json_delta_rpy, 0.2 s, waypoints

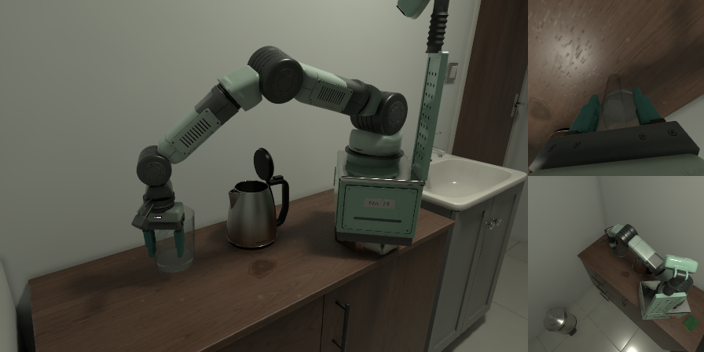R 507 297 882, 1 -7 -100, 99 16 0, 58. Camera 149 985 1341, 16 -93 -34, -99 -17 0

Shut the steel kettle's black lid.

{"arm": {"position": {"x": -0.3, "y": 9.2, "z": 36.0}}}
